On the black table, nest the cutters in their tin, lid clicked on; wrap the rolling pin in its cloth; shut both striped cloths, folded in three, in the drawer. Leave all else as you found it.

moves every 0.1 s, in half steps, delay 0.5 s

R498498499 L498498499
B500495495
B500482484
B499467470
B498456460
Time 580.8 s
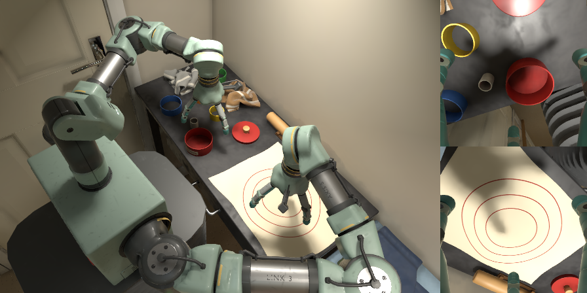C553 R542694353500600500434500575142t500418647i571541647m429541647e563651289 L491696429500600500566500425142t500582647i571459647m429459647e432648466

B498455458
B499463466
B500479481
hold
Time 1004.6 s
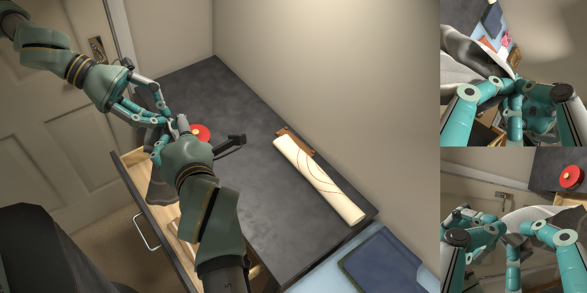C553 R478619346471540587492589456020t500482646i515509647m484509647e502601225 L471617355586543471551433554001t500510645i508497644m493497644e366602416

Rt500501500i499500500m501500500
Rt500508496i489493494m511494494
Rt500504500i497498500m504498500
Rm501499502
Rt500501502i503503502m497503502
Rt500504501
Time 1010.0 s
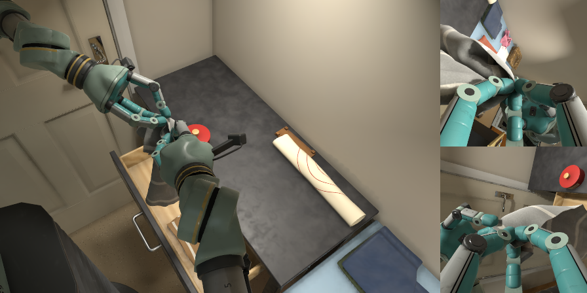C553 R478619346471540587492589456000t500497646i506505645m490506646e502601225 L471617355586543471551433554001t500510645i508497644m493497644e366602416

hold
R498496496
hold
hold
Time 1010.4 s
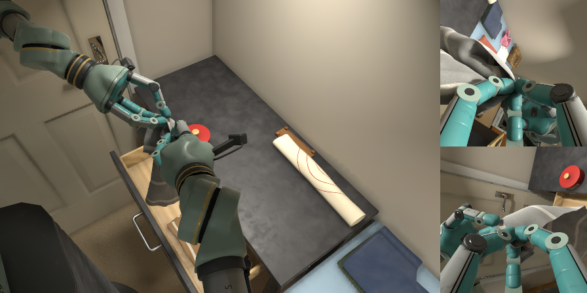C553 R478618345471540587492590456000t500497646i506505645m490506646e501601224 L471617355586543471551433554001t500510645i508497644m493497644e366602416

hold
hold
hold
hold
hold
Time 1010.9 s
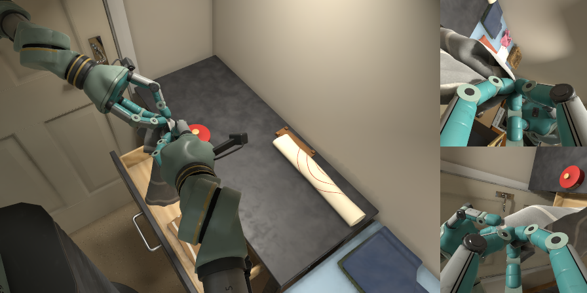C553 R478618345471540587492589456000t500497646i506505645m490506646e501601224 L471617355586543471551433554001t500510645i508497644m493497644e366602416

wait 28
Lt500489494i485507491m516507491
Lt500490495i486506492m514506492
Lt500491495i488505493m512506493
Lt500497498i495502497m505502497
Lt500503501i503497501m497497501
Lt500505501i505496502m494495502
Lt500506501i506495502m494495502
Lt500503501i504497502m496497502
Lt500504501i504497501m496497501
hold
Lm498499500
hold
Lt500504500i504498500m497498500
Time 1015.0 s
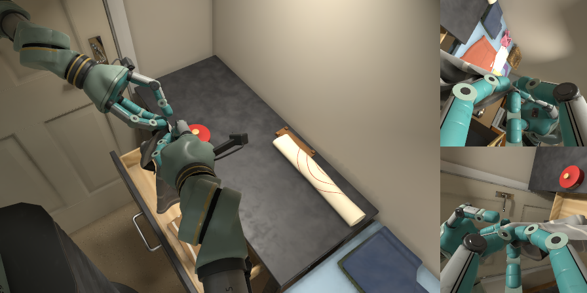C553 R478618345471540587492589456000t500497646i506505645m490506646e501601224 L471617355586543471551433554014t500515646i513493646m487493646e366602416

hold
hold
hold
Lt500504500i503498500m496498500
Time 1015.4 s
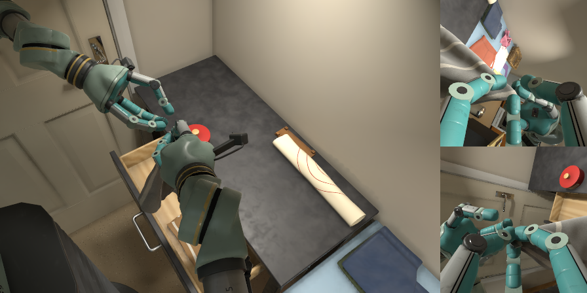C553 R478618345471540587492589456000t500497646i506505645m490506646e501601224 L471617355586543471551433554021t500518647i516491647m484491647e366602416

hold
hold
hold
L493496500t500502500i502499500m498499500
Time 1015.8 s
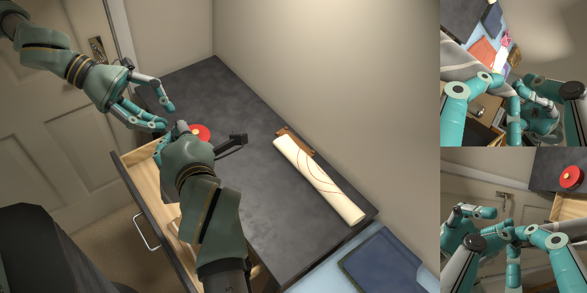C553 R478618345471540587492589456000t500497646i506505645m490506646e501601224 L471617355586543471551433554028t500522647i519489647m481489647e366602416

R498496496498500499500 L486492503
R499494494496500499500 L472486506i502499500
R503492492492500497500 L457478510
R505490489488500497500 L448474514500498500500
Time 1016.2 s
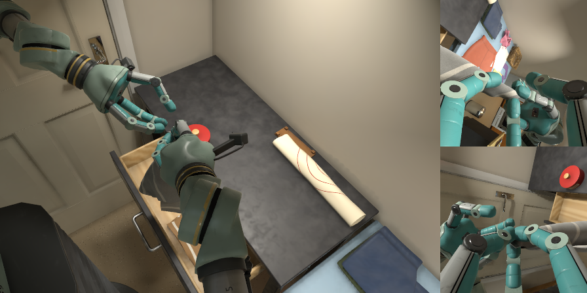C553 R478618345471540587492589456000t500497646i506505645m490506646e501601224 L471617355586543471551433554035t500526647i522487647m478487647e366602416

R506488487486500496500 L443476517494498501500
R507486486483500496500 L450488517489496502500
R508486484483500496500 L463506516479494503500
R510486485483502496500 L477524513469492503500
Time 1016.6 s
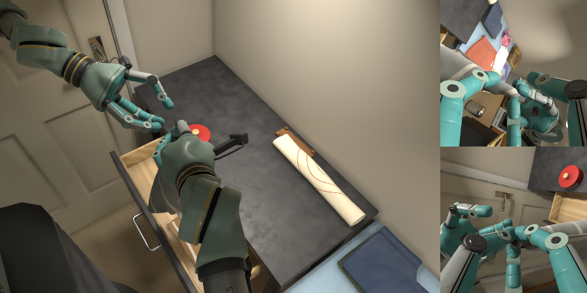C553 R478618345471541587492589455000t500497646i506505645m490506646e501601224 L469616356586543471551433554039t500527647i524486647m476486647e364602416

R511486483483502496500 L488538511461490505500
R510486485483502496500 L496546509455488506500e482546510
R510484485483500496500 L499550509454488508500
R508484484482500495500 L499552509452488507500
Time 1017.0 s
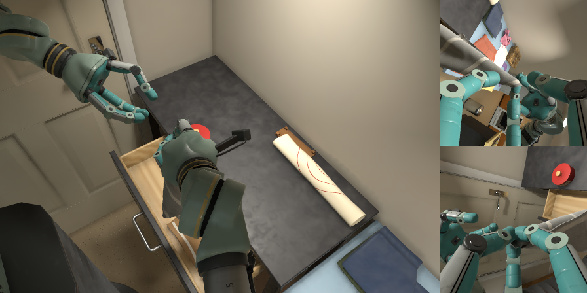C553 R479617343472547584493586450000t500497646i506505645m490506646e500598224 L462613359586542471551434556039t500527647i524486647m476486647e356603416

R508484484482500495500 L499552509452488507500
R508486484482500495500 L499554509451488509500
R510486485483500496500 L499554509453492510500
R510486485483500496500 L500554507453494512500i499501500
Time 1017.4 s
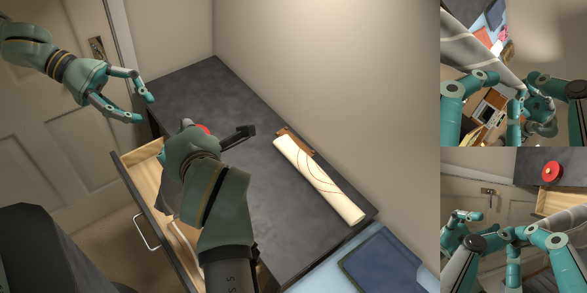C553 R481615341473555579495581442000t500497646i506505645m490506646e499594224 L459619361586539468549449571039t500527647i524486647m476486647e351609418

R511486483483500496500 L501554506453498512500
R510486485483502496500m530482476 L501556506454502515500t500499500m501501500
R508486484484502495500 L502556504454504515500
R507486486486502496500 L503556507453504517500t500498500i499500500
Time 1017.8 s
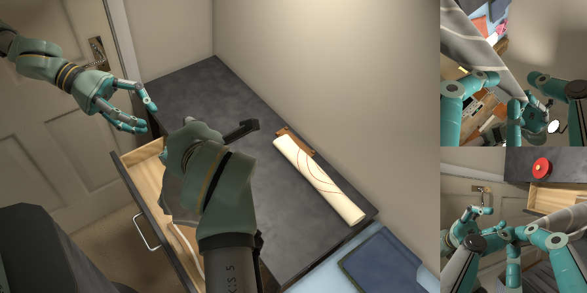C553 R483613339475563573497575434000t500497646i506505645m490506646e497590226 L459627363587533464546471584039t500527647i524486647m476486647e349617419

R503490488489500498500 L503554507451504516500
R504492491 L503554507451502516500i499501500m501501500
R502496494496500499500 L503554507452502514500
L504556505454504515500t500499500i499501500m501501500
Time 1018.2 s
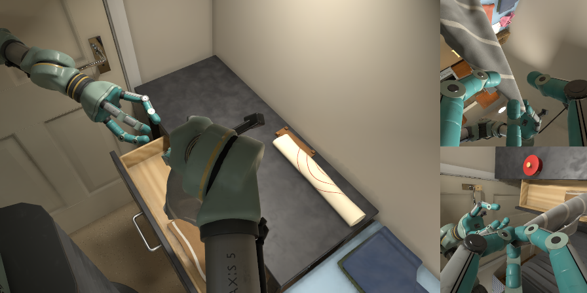C553 R485612336476570568498569428000t500497646i506505645m490506646e495587227 L460636364585530457546495589038t500527647i523487647m477487647e347624420

L504556505454504515500
L502556504453504517500t500499500i499501500m501500500
L502556504451504516500
L501554503454504515500t500499500i499500500m501500500
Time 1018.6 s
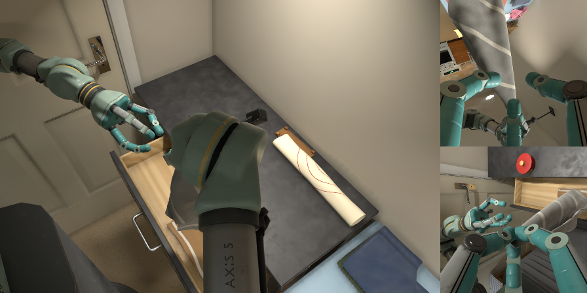C553 R486611335477574564498565424000t500497646i506505645m490506646e494584229 L460644365582525448547521585035t500525647i522487647m478487647e346630420

L502552504455504513500i499500500
L502544504462504511500
L501534503470502509500
L500522500479502506500
